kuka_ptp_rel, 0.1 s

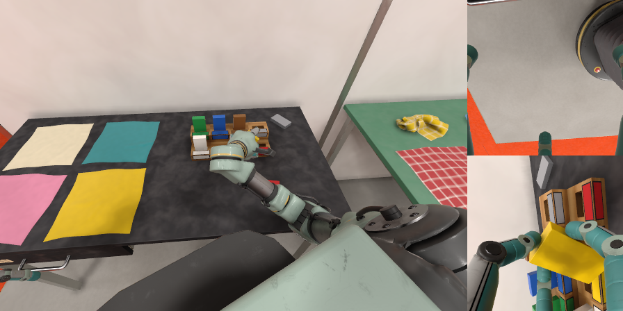R joints 21 19 -28 120 16 -138 -45, 514 -337 959, 56 -69 -45, 7 58 -81, 39, tips 0 -14 149, 30 16 149, -31 16 149. L joints 95 74 -107 121 -123 94 -71, 378 380 951, 0 0 -100, 0 -100 0, 142, tips 0 82 147, 71 -41 147, -71 -41 147. Torso joints 417. Base. Head -28 49. Camera 94 -36 1449, 58 -32 -75, -48 -88 0

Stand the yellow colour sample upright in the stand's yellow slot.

R: PTP_REL {A1 0.85, A2 1.51, A3 -3.76, A4 -0.80, A5 -1.77, A6 2.06, A7 -0.47}
R: GRIP(24.4)
